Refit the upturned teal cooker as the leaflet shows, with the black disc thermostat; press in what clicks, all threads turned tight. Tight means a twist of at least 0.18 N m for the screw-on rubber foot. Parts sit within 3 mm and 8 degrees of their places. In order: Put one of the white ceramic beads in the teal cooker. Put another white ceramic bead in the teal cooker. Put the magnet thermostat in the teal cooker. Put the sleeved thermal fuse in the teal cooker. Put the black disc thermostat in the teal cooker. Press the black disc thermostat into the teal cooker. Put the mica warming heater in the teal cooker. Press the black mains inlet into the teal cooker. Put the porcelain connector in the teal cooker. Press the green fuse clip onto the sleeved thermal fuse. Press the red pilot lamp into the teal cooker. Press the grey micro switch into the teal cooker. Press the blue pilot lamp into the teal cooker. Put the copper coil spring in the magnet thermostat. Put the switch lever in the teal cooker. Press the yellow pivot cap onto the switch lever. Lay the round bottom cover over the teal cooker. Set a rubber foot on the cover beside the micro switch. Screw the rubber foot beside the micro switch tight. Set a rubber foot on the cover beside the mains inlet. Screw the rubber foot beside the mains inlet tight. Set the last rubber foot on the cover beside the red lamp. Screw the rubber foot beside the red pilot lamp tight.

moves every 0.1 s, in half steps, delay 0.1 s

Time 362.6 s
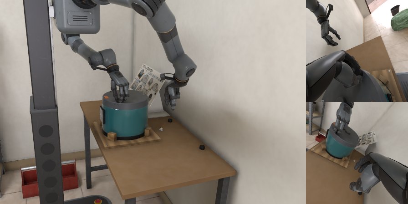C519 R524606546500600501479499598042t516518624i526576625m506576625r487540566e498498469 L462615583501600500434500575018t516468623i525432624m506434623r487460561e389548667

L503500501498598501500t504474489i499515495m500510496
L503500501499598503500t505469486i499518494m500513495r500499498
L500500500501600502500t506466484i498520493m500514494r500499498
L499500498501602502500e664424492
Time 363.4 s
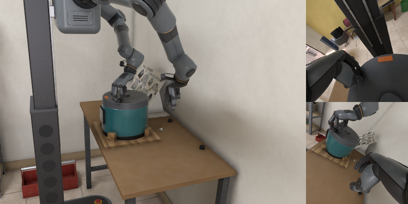C519 R525607545500600501480499598042t516518624i526576625m506576625r487540566e498498469 L463616583501600499572500569017t516467623i525433625m506434624r487458557e452523669

L496500500503602501500
L496500500503602501500
L494500502503602501500
L495500503502604499500
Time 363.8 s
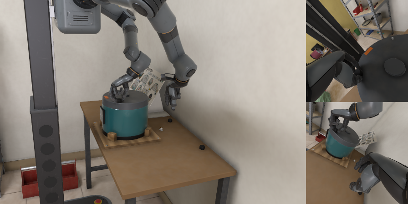C519 R525607545500600501480499598042t516518624i526576625m506576625r487540566e498498469 L463616582501600499600499498017t516468623i525433624m506434624r487458557e465523651

L495500503502602499500e539484425
L496500505503602501500
L496500505503602501500
L496500505502602499500t507466484r500499499
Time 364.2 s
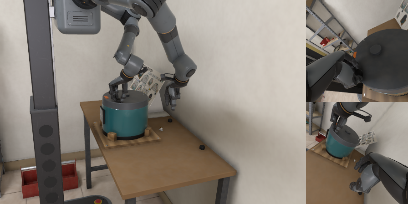C519 R525607545500600501480499598042t516518624i526576625m506576625r487540566e497498469 L462616582500600499570499429017t517468623i525433624m506435624r487458557e472519636

L497500507501602497500
L498500508501594497500
L501500509503558498500e506488480
L505500508502522499500t499465483m500510495
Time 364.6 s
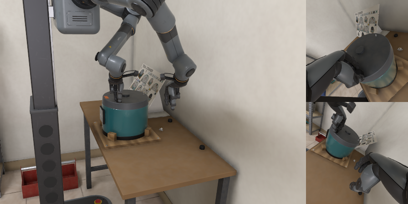C519 R524606545500600501479499598042t516518624i526576625m506576625r487540566e498498469 L461616582500600499514499401017t524469623i525433624m506438623r486457556e475515627

hold
hold
L507500507501510497500t496466484m500508496
L507500507501520497500e498504504
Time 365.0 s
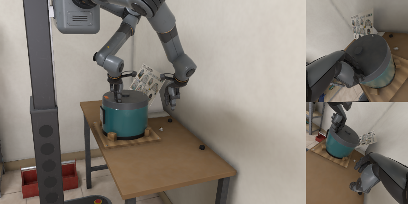C519 R525607545500600501479499598042t516518624i526576625m506576625r487540566e498498469 L461616582499600499512499401017t524469623i525433625m506438623r486457556e474515627

L507500507501524497500e495512510
L507500507501522497500t495466484e497506507
L508500509501514497500
Lt501474489i499516495m500506497
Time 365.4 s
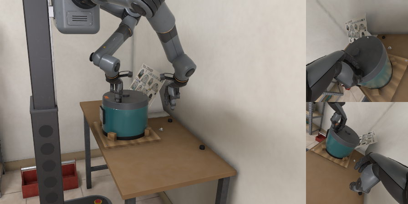C519 R524606545500600501479499598042t516518624i526576625m506576625r487540566e498498469 L461616582500600499496499400016t517468623i525432625m506439623r486457556e474517627

Lt504492498i500505499m500501500
L510502505t507503501i500499500m500496502
Lt507504501i500498500m500495502
L509502503499500498500t506503501i500497500m500495501
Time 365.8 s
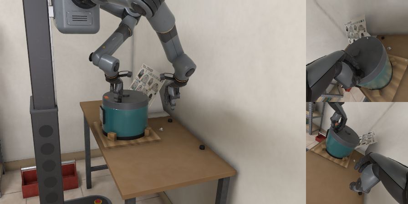C519 R524606546500600501479499598042t516518624i526576625m506576625r487540566e498498469 L461615583500600500495500400019t513471623i525432625m506439623r486457556e474516627

Lt505501500i500496500m500496500
L504502500t504500500i500496500m500496500
Lt503499499i500498500
L499498498t503498499i500501500m500499500
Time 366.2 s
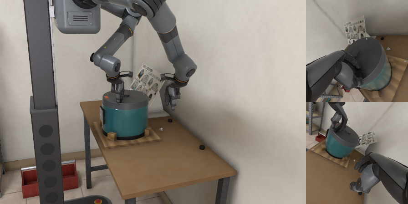C519 R525607546500600501480499598042t516518624i526576625m506576625r487540566e498498469 L462616583500600500495500400028t518475623i526428625m506434623r486457556e474516627

L500486500i500503500
L500472500i500502500
L500464500498500501500
L500466500499500503500t499502501m500499501r500501503
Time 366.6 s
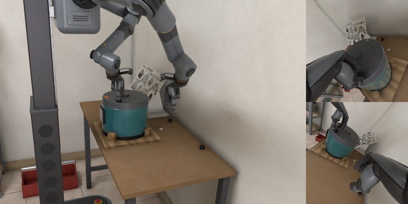C519 R525607546500600501480499598042t516518624i526576625m506576625r487540566e498498469 L462612583500600499495499400025t520473623i526430625m506434623r486457556e475515628

L500480500t498503501m500498501r500501505
L499492498m500497501r500501505
Lt498501500r500501505
Lr500501505
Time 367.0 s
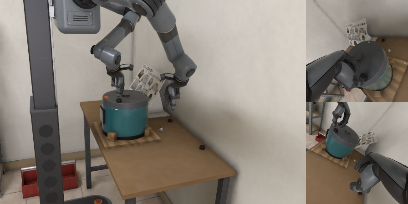C519 R525607546500600501480499598042t516518624i526576625m506576625r487540566e498498469 L462608583499600499495499400029t518476624i526430625m506431624r487459562e475512630

Rt500503500i500496500m500496500 L501500502r500501504
R504500502500508500500t501506499i500496499m500496499 L500494507500492500500r500501503
R510500505500516500500t502518496i499491498m500491497r500500498 L501488513500482500500
R517500508500524500500t500503499i500497499m500497499r500500501 L503484519500474500500
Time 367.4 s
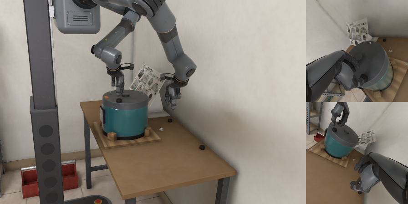C519 R526607546500600501485499599029t517525623i526571624m506571624r487540566e498497469 L462606584499600499501499400029t517476623i526430625m506431624r487460566e475512632

R521500510500532500500t500496501i500502501m500501501r500500501 L504484524500468500500
R524500511499536498500t499492502 L505484526500466500500
R522502512500536500500 L505486526500464500500
R521502515500536500500 L505488526500464500500
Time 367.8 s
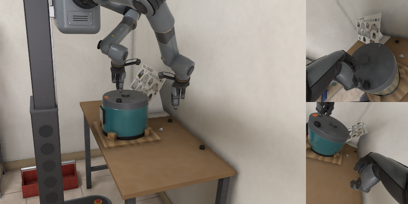C519 R531607549500600500511500599034t517522624i526572625m506572625r487540567e498497469 L463603589500600499527499404029t517476623i526430625m506431624r487460567e474511640

R521504515500536500500 L505488526501464502500
R521504515502536499500 L504488524501464502500
R522506512502538499500 L505490526500464500500
R524506511500538500500 L505492526500464500500
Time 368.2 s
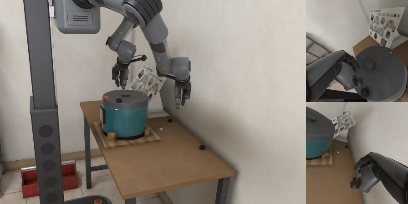C519 R536608552499600500538500593034t517521624i526572625m506572625r487540567e492508466 L464600595499600499553500415029t517476623i526430625m506431624r487460567e472510649

R523506514500538500500 L505492526500464500500
R523506514502538499500 L504492528500464500500
R525506513502538499500 L504490528500464500500
R523506514500536500500 L505492526500464500500
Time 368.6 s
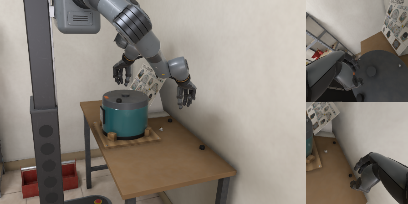C519 R541609554499600501563500578034t517521624i526572625m506572625r487540567e486520467 L466598601500600499574500433029t517476623i526430625m506431624r487460567e468509658

R523508514499536498500 L504492524500466500500
R523508514499536498500 L505492526501466502500
R523508514500536500500 L506492527500464500500
R521506515500536500500 L506494527500464500500
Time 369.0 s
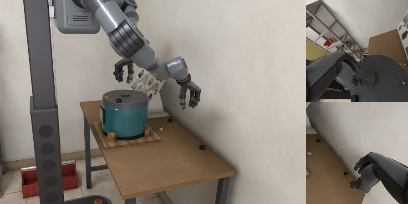C519 R547611556499600501582501557034t517521624i526572625m506572625r487540567e482532471 L467597607500600499590500456029t517476623i526430625m506431624r487460567e463507666

R523508516500536500500 L505494526500464500500
R524508515500536500500 L505494526500464500500
R523508514499536498500e501534538 L503494527500464500500
R523508514499536498500 L505494526500464500500
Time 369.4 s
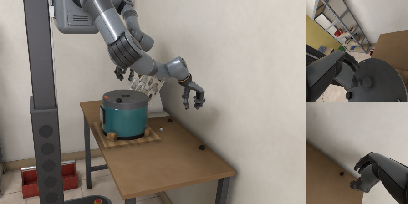C519 R552613559499600501595501532034t517521624i526572625m506572625r487540567e481541479 L468595612500600499598500482029t517476623i526430625m506431624r487460567e457506673

R523510514500536500500 L505494526500464500500
R523510514500536500500 L506494527500464500500
R523510514499536498500 L504494528500464500500
R524510515499536498500 L505494526500464500500
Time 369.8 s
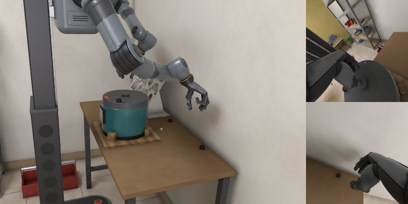C519 R557615562499600501600501504034t517521624i526572625m506572625r487540567e481547490 L469594618500600499599500510029t517476623i526430625m506431624r487460567e450504680

R523512514500536500500 L505494526500466500500
R523512514500536500500 L505494526500464500500
R525512513500536500500 L505496526500464500500
R525514513499536498500 L505496526500464500500e470486520
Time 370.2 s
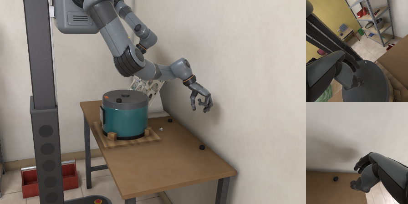C519 R563618565499600501597502476034t517521624i526572625m506572625r487540567e483552502 L470593624500600500593500537029t517476623i526430625m506431624r487460567e442502686

R523516514499536498500 L505496526500464500500e470482520
R523518514500534500500 L505496526500464500500
R521518510500530500500 L505494526500464500500
R517518508500524500500 L505494526500464500500
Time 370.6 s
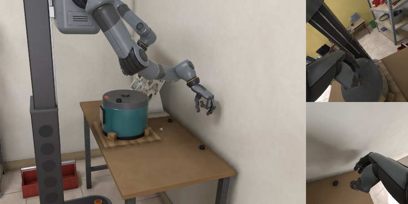C519 R567622567499600501589502454034t517521624i526572625m506572625r487540567e485553512 L471592629500600500581500559029t517476623i526430625m506431624r487460567e437500689

R512516504500518500500 L504496524500466500500
R506508501 L504496524500464500500
L505496526500464500500
L505496526499464498500
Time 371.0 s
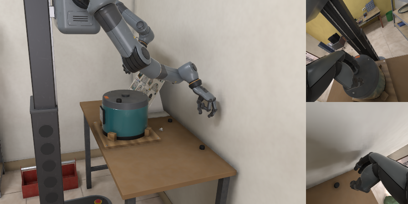C519 R569625568499600501583502445034t517521624i526572625m506572625r487540567e487552520 L473591635499600500559501581029t517476623i526430625m506431624r487460567e427497693

L505496526499464498500
R500500500 L505498526500464500500
L505498526500464500500e473484506
L505498526500464500500e471478507
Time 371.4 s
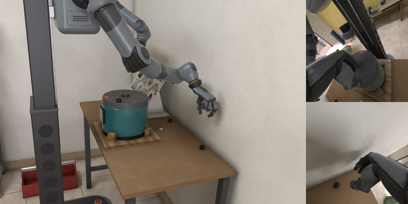C519 R569625568499600501584502445034t517521624i526572625m506572625r487540567e487552520 L474590641500600500534501594029t517476623i526430625m506431624r487460567e420494695

L505496526500464500500
L504496524500466500500
L504498524500466500500
L505498526500464500500
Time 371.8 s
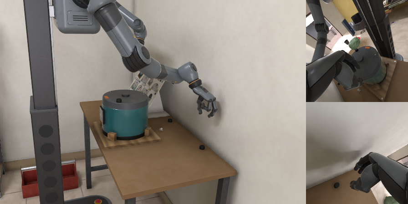C519 R569625568499600501584502445034t517521624i526572625m506572625r487540567e487552520 L475590647499600500508500600029t517476623i526430625m506431624r487460567e413491696

L506498527500464500500
L505500526500464500500
L505500526500464500500
L505500526502464499500
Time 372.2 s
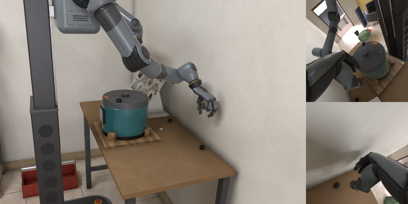C519 R569625568499600501584502445034t517521624i526572625m506572625r487540567e487552520 L476590653499600499479500598029t517476623i526430625m506431624r487460567e407488696

L504500524502464499500
L504500524499466498500
L504500524499468498500
L503500519500474500500
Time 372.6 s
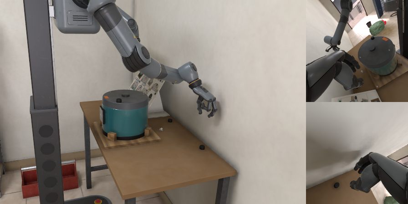C519 R569625568499600501584502445034t517521624i526572625m506572625r487540567e487552520 L477590658500600499454501589029t517476623i526430625m506431624r487460567e402486696

L503500512500482500500
hold
L501498502500498500500
L500498500
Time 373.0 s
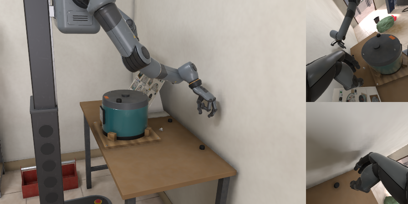C519 R569625568499600501584502445034t517521624i526572625m506572625r487540567e487552520 L478590660500600499447501585029t517476623i526430625m506431624r487460567e401485696

hold
hold
R500508500e505506497 L500508500e503502501
R500520500e505518497 L500520500e503514501
R500532500e502532499 L500532500e500530500
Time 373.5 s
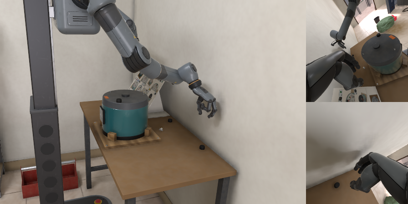C519 R569627568499600501584502445034t517521624i526572625m506572625r487540567e488553520 L477592660500600499447501585029t517476623i526430625m506431624r487460567e401486696

R500542500e499538503 L500542500e500540500
R500550500e499540506 L500550500e503546501
R498544501e500538504 L500544500e503542501
R498536501e502538499 L500538500e500536500
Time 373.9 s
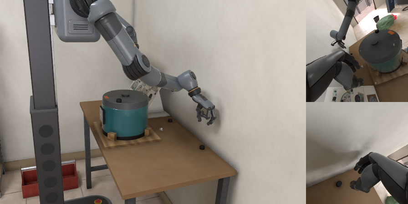C519 R569637568499600501584502445034t517521624i526572625m506572625r487540567e488562521 L477602660500600499447501585029t517476623i526430625m506431624r487460567e402496696

R500534500e502538499 L500534500e500536500
R502538499e501540502 L499536498e500538500
R500538500e500540500 L499538498e500538500
R500540500e500540500 L500542500e500540500
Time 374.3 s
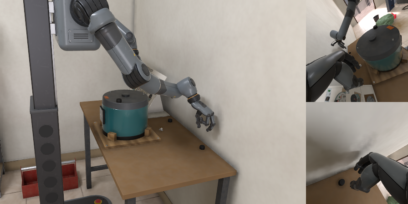C519 R569646568499600501584502445034t517521624i526572625m506572625r487540567e488571521 L477610660500600499447500585029t517476623i526430625m506431624r487460567e402504696

R500540500e500540500 L500540500e500540500
R500540500e501540502 L500540500e500540500
R500536500e502538499 L500536500e497538499
R499536498e502538499 L500536500e497538499
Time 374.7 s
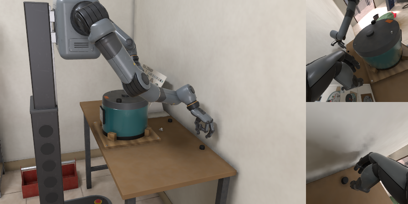C519 R569654568499600501584502445034t517521624i526572625m506572625r487540567e488579521 L478619660500600499447501585029t517476623i526430625m506431624r487460567e402513696

R499532498e501538497 L500532500e497534499
R500520500e501534494 L500520500e494524499
hold
hold
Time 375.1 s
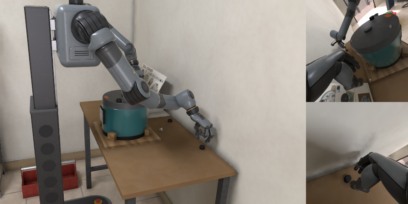C519 R569659568499600501584502445034t517521624i526572625m506572625r487540567e488586520 L478624660500600499447500585029t517476623i526430625m506431624r487460567e401518696

hold
hold
hold
R502514503
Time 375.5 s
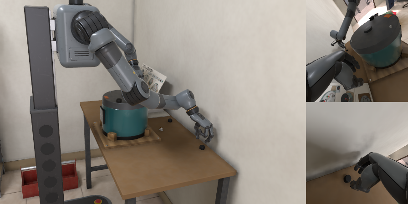C519 R569659568499600501584502445034t517521624i526572625m506572625r487540567e488586520 L477624660500600499447501585029t517476623i526430625m506431624r487460567e401518696

R506526506499502498500
R507534507
R507536507
R502532503
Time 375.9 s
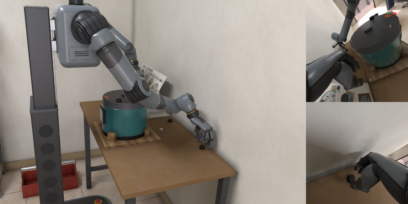C519 R570666569499600501583501444034t517521624i526572625m506572625r487540567e489585526 L477624660500600499447500585029t517476623i526430625m506431624r487460567e401518696

R501524502
R501516497
R500510500
hold
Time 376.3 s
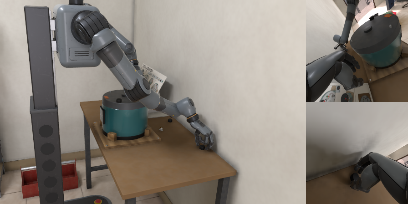C519 R570670570499600501583501444034t517521624i526572625m506572625r487540567e489585529 L477624660500600499447500585029t517476623i526430625m506431624r487460567e401518696

hold
Rt500504500i500496500m500497500
Rt500506500i499494500m500494500
Rt500506500i499494500
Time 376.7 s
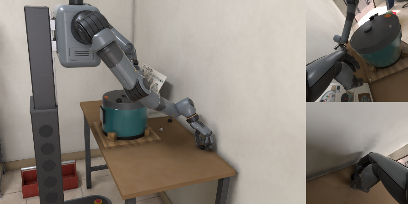C519 R570670570499600501583501444028t517525624i526569625m506569625r487540567e489585529 L477624660500600499447501585029t517476623i526430625m506431624r487460567e401518696

Rt500505500i499494500m500494500
Rt500504500i499494500m500494500
Rt500499500i499493500m500499500
Rt500504499i500497499m500498499
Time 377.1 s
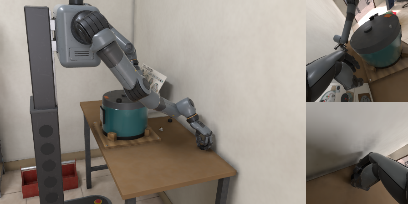C519 R570670570499600501583501444021t517526624i525563626m506565626r487540567e489584529 L477624660500600499447501585029t517476623i526430625m506431624r487460567e401518696

Rt501512497i500496498m500496498r500500498
Rt502515496m500494498r500500497
Ri500495499r500500497
Ri500494498r500500497
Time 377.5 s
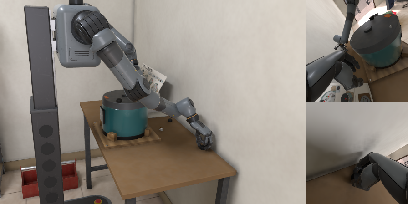C519 R570670570499600501583501444019t517528623i525563625m506564625r487540565e489585529 L477624660500600499447501585029t517476623i526430625m506431624r487460567e401518696

Rt501512497m500493497r500500497
Rr500500497
hold
Rm500494498r500500497
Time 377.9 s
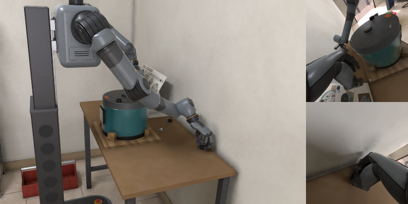C519 R570670570499600501583501444019t517528623i525563625m506564625r487540561e488585529 L477624660500600499447501585029t517476623i526430625m506431624r487460567e401518696

R499498498
R499490498e502490499 L500490500e500490500
R500474500r500501498e501472502 L500474500e500474500
R501458502e501460502 L500460500e500460500
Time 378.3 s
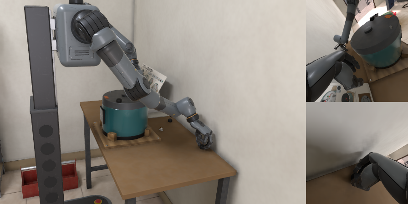C519 R570667570499600501583501444019t517528623i525563625m506564625r487541558e489582529 L478621660500600499447501585029t517476623i526430625m506431624r487460567e401516696

R500450500e500458496 L499450498e497454499
R499448498r500502499e500460493 L499448498e494452499
R499456498e501460497 L500454500e497456499
R500460500e501458502 L500460500e500458500
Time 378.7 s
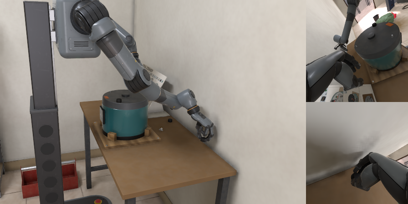C519 R570658570499600501583501444019t517528623i525563625m506564625r486542556e489575528 L477611660500600499447501585029t517476623i526430625m506431624r487460567e400508696

R500470500e500458507 L500470500e503464501
R500484500e501470509 L500484500e506478501
hold
hold
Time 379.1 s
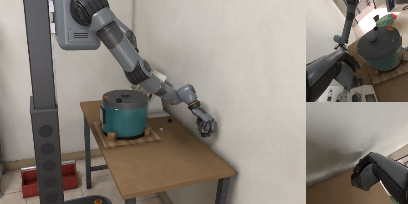C519 R570653570499600501583501444019t517528623i525563625m506564625r486543556e489566529 L477606660500600499447501585029t517476623i526430625m506431624r487460567e401500696

hold
hold
R493484504500492500500
R487470509500482500500
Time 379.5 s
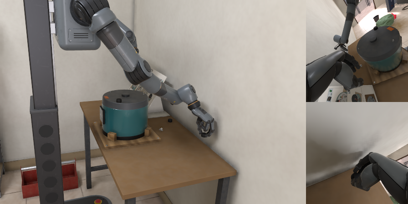C519 R570652570499600501584501445019t517528623i525563625m506564625r486543556e489567529 L477606660500600499447501585029t517476623i526430625m506431624r487460567e401501696

R481466508500474500500
R478468510500468500500t501514496i499493498m500493497
R477470512500464500500m500492497
R477472512500464500500t502516496i499492498
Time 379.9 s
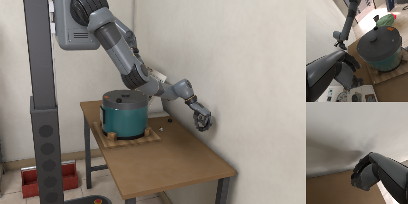C519 R566645572499600501593501464018t516529623i525563625m506564625r486543556e487569518 L477606660500600499447501585029t517476623i526430625m506431624r487460567e401500696

R475474514500462500500
R475476514500462500500
R477478512501464502500m500491496e504488459 L500500500
R477480512501464502500e507486462
